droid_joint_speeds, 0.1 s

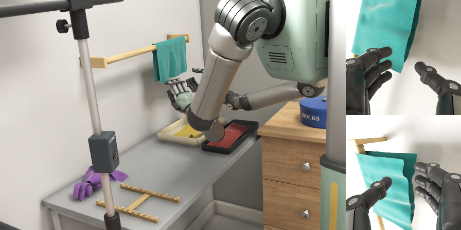R joints 25 8 -29 57 16 38 -155, 769 -114 1013, 84 29 45, 42 16 -89, 36, tips 0 -28 145, 23 26 147, 0 26 147, -23 26 147. L joints 31 6 -72 54 72 9 41, 701 61 1003, 89 -3 45, 45 -1 -89, 36, tips 0 28 145, 23 -26 147, 0 -26 147, -23 -26 147. Torso joints 802. Base. Camera -634 922 1393, 80 -51 -31, -56 -82 -9

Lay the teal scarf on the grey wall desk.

[0.29, -0.26, 0.09, -0.57, 0.02, 0.43, 0.03, 0.71, 0.000, 0.000, 0.000, 0.000, 0.000, 0.000, 0.000, 0.000, 0.000, 0.000, 0.000, 0.000, 0.10, -0.22, 0.23, -0.55, 0.00, 0.39, 0.38, 0.72, 0.000, 0.000, 0.000, 0.000, 0.000, 0.000, 0.000, 0.000, 0.000, 0.000, 0.000, 0.000, 0.007, 0.000, 0.000, 0.00]
